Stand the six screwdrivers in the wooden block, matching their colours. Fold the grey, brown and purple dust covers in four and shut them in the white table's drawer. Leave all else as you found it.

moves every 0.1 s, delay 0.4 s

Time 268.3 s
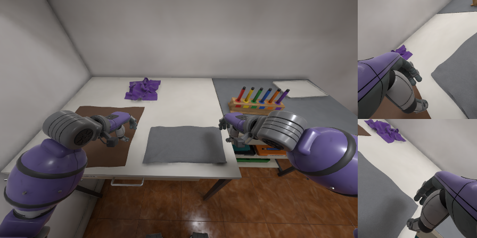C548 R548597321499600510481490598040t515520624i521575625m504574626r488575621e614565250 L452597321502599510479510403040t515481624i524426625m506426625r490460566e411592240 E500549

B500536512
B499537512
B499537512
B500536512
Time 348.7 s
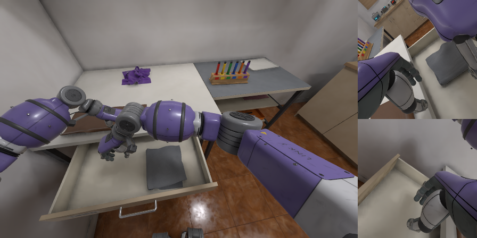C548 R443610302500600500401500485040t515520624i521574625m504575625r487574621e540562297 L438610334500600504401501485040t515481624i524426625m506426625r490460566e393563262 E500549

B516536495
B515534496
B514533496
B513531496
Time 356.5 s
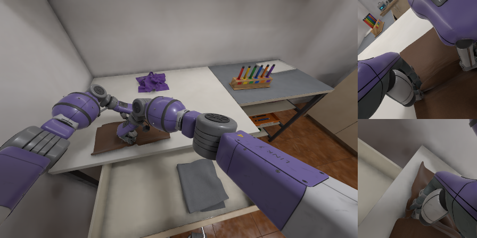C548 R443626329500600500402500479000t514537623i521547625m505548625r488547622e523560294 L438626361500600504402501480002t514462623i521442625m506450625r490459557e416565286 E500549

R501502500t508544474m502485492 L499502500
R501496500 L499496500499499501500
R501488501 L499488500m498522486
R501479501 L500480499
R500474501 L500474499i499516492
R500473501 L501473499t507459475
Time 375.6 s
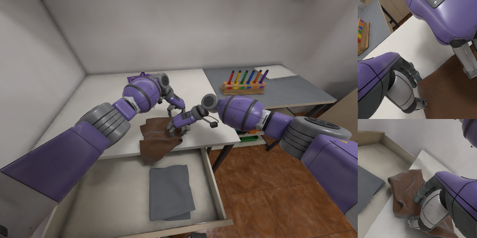C548 R500621336480598498403480488032t515523624i521570625m504570625r488569621e582561291 L497621367480598502403480488033t515478625i524430625m506431626r490460566e455558300 E500549

R502491500t500508499i500496499m500498500r500495500 L502491503
R503482501500501499500t501512497i500493498m500497499 L502482505
R503478502500504498500t500497500i500501500m500500501r500503500 L493477504500497497500
R500479502499507496500i500504501 L482475502500493494500
R497484503499510495500t499492502m500501501e505482505 L473480499500491492500e458507494
R496490504500511494500 L468485497500491491500
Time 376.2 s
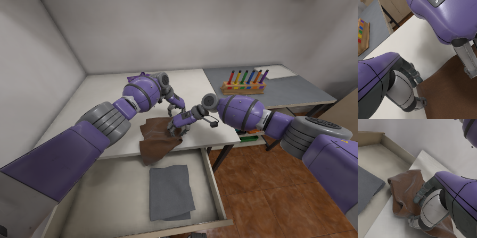C548 R501618336480598498403480488024t515529624i521567625m504569625r487566621e584559291 L497618368480598502403480488030t515476624i524431626m506430626r490460566e456556301 E500549

R495493504500512494500 L466488496500490491500
R495493504499512494500 L466489495500489492500
R495493504499512494500 L464492493500488494500
R494494504499512494500 L463496490500487496500
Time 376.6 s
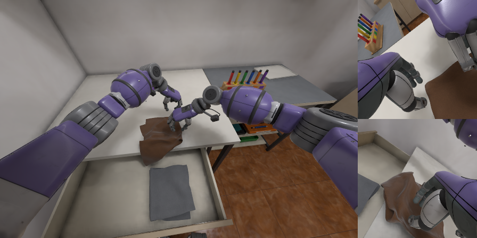C548 R501610337486599499401486500029t515525624i521569625m504569626r487570621e586551293 L489608368489599500403489478030t515476624i524431626m506430626r490460566e439559298 E500549

R491496504500512495500 L463499489500487499500
R488498506500513497500 L463500488500487500500
R485500507500513499500e488493507 L463500488500487500500
R484502508500514500500 L462500488500486500500
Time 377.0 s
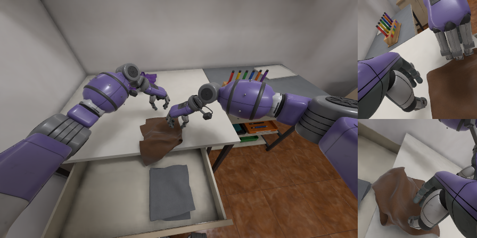C548 R499607339496600500402496518030t515525624i521569625m504569626r487570621e585546296 L474604366500600500408500462030t515476624i524431626m506430626r490460566e423564290 E500549

R484501508500513500500 L464500489500487500500
R483502508500514500500 L463501488500487500500
R483502508500514500500 L463500488500487500500e474495476
R483502507500514500500 L463500488499487500500
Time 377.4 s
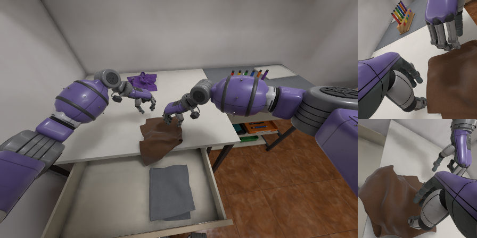C548 R494607342500600500407500537030t515525624i521569625m504569626r487570621e579543299 L457604360500600501417500444030t515476624i524431626m506430626r490460566e409566279 E500549

R483502507500514500500 L466502487499486500500
R483502508500514500500 L468505487500486500500
R484502508500513500500 L472507487500486500500
R483501508500513500500 L475508487500486500500
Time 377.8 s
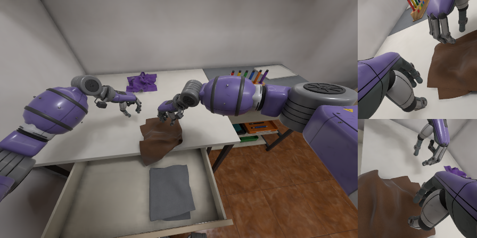C548 R487608345500600500417500555030t515525624i521569625m504569626r487570621e572544301 L441604355500600501430500428030t515476624i524431626m506430626r490460566e398564269 E500549

R483502508500514500500e478501503 L479508487500488500500
R484502507501514500500 L483506490500490500500
R484502508501514500500 L486505492500492500500
R484503507500513500500 L491504495500495500500
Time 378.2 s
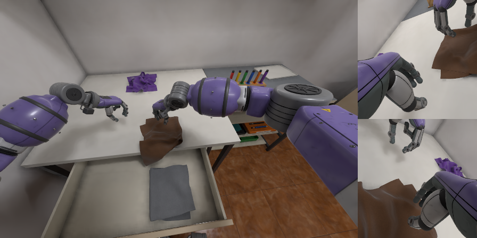C548 R479608348500600499430500571030t515525624i521569625m504569626r487570621e563546303 L428606349500600500448500415030t515476624i524431626m506430626r490460566e391562258 E500549

R482503508500513500500 L495502497
R482505509500513500500
R482511510501513500500
R481517510501514500500e464517491
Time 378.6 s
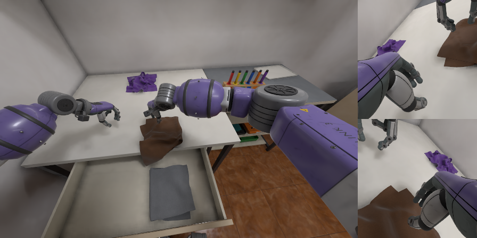C548 R472609352499600500446500584030t515525624i521569625m504569626r487570621e553547304 L421609345500600501460501408030t515476624i524431626m506430626r490460566e387560252 E500549

R483520509500512500500e464517489
R486520508500509500500
R492516505501505500500
R496513501
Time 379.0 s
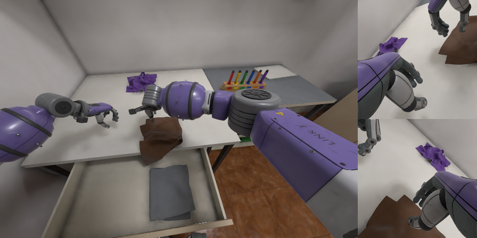C548 R464613356499600500464500593030t515525624i521569625m504569626r487570621e539552301 L420609345500600501461500408030t515476624i524431626m506430626r490460566e387560252 E500549

R499507501
hold
R500501500500500500500
hold
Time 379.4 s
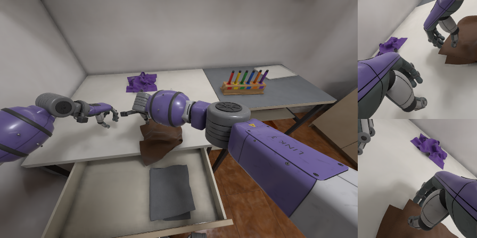C548 R459621359499600499475500597030t515525624i521569625m504569626r487570621e529556298 L420609345500600500461500408030t515476624i524431626m506430626r490460566e387560252 E500549

hold
R500503501
R501506502500501499500
R501508502
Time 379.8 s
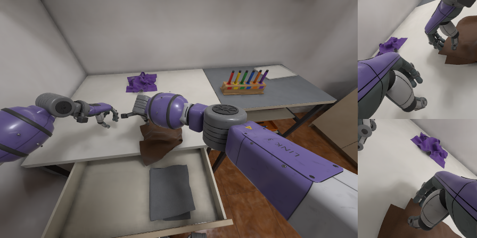C548 R459622359499600500476500597030t515525624i521569625m504569626r487570621e529556297 L420609345500600500461500408030t515476624i524431626m506430626r490460566e387560252 E500549

R501507502
R501504501
hold
hold
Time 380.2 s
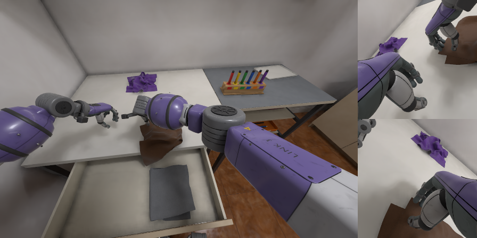C548 R459624359500600500476500597030t515525624i521569625m504569626r487570621e527557297 L420609345500600500461500408030t515476624i524431626m506430626r490460566e387560252 E500549

R500501500
R500502500
R500503500
hold
R500503500
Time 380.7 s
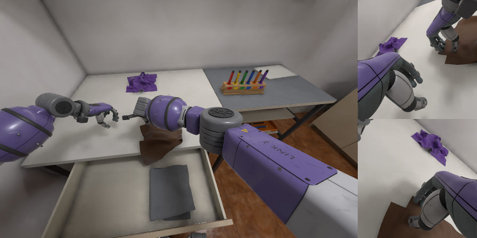C548 R459626360500600500476500597030t515525624i521569625m504569626r487570621e527557296 L420609345500600500461500408030t515476624i524431626m506430626r490460566e387560252 E500549

Rt500499500
Rt500505500i500496500m500495500r500495500
hold
Ri500496500m500495500r500495500
Rt501505500i500496500m500495500r500495500
Rt501505500i500496500m500495500r500495500
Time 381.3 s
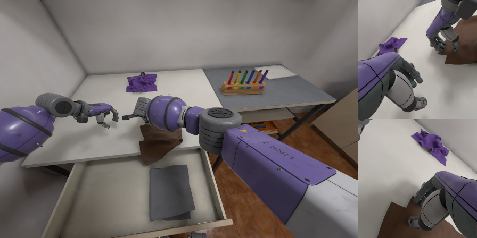C548 R459626360500600500476500597029t515525624i521569625m504568625r487569621e526557296 L420609345500600500461500408030t515476624i524431626m506430626r490460566e387560252 E500549

R501502500i500496500m500495500r500495500
Rt501505500i500495500m500494500r500495500
Rt500505500i500495500m500494500r500495500
Rt500506500i500495500m500494500r500495500
